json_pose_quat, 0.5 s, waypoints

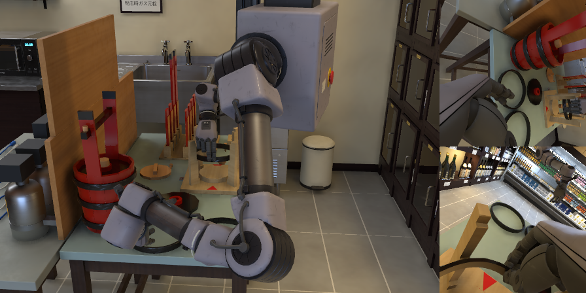R 351 -413 123, -6 7 -100, -31 95 8, 0, tips 15 39 123, 21 54 126, 5 53 125, -12 43 56, -28 40 51. L 278 163 214, -30 -95 -8, -72 17 67, 96, tips 15 12 123, 26 -105 124, 5 -106 125, -16 -106 122, -40 -102 103. Base. Camera -217 1086 795, 32 -88 -37, -94 -34 0
{"right": {"position": [0.351, -0.413, 0.123], "rotation": [0.025, 0.157, -0.987, -0.038], "gripper": 0.000, "thumb": [0.015, 0.039, 0.123], "index": [0.021, 0.054, 0.126], "middle": [0.005, 0.053, 0.125], "ring": [-0.012, 0.043, 0.056], "little": [-0.028, 0.040, 0.051]}, "left": {"position": [0.278, 0.163, 0.214], "rotation": [0.653, 0.621, -0.395, 0.178], "gripper": 0.096, "thumb": [0.015, 0.012, 0.123], "index": [0.026, -0.105, 0.124], "middle": [0.005, -0.106, 0.125], "ring": [-0.016, -0.106, 0.122], "little": [-0.040, -0.102, 0.103]}, "base": [0.000, 0.000, 0.000]}

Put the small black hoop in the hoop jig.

{"right": {"position": [0.351, -0.411, 0.083], "rotation": [0.021, 0.156, -0.988, -0.005], "thumb": [0.021, 0.075, 0.103], "index": [0.019, 0.031, 0.114], "middle": [0.005, 0.036, 0.114], "little": [-0.027, 0.039, 0.052]}}
